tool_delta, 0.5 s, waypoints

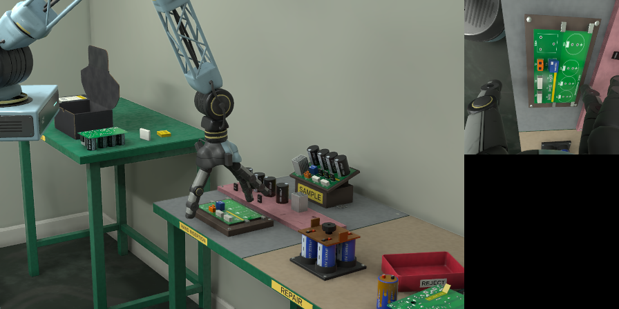R -31 685 1938, 6 100 4, 85 -7 52, 152, tips 0 -91 176, 30 125 157, 0 90 178, -30 124 157. Base. Camera 748, 0 27 96, 100 0 0

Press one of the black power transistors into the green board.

R507510487500500500473t500516499i500500500m500480499r500500500 B500500500
